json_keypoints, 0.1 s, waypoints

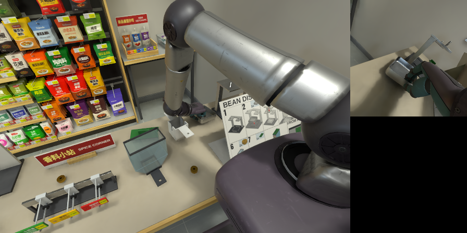R 576 -34 858, 8 -28 -96, 27 -92 29, 0, tips 16 40 124, 24 54 125, 8 52 125, -10 40 59, -21 39 54. Base. Camera -7 296 1419, 73 -26 -63, -38 -92 -6
{"arm": {"points": [566.6, -0.5, 972.7, 573.7, -24.6, 854.9, 579.1, -43.0, 860.7], "thumb": [15.7, 39.9, 123.6], "index": [23.6, 53.9, 124.9], "middle": [8.3, 52.0, 125.3], "ring": [-9.6, 39.7, 58.9], "little": [-21.0, 39.3, 53.7]}, "base": [0.0, 0.0, 0.000]}

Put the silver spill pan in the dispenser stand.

{"arm": {"points": [564.9, -0.2, 989.4, 572.7, -24.0, 871.6, 578.1, -42.4, 877.3], "thumb": [17.3, 60.4, 114.6], "index": [21.7, 44.8, 120.7], "middle": [5.6, 41.9, 119.8], "ring": [-9.7, 39.9, 58.4], "little": [-20.8, 39.8, 52.6]}, "base": [-0.6, 0.2, 0.000]}
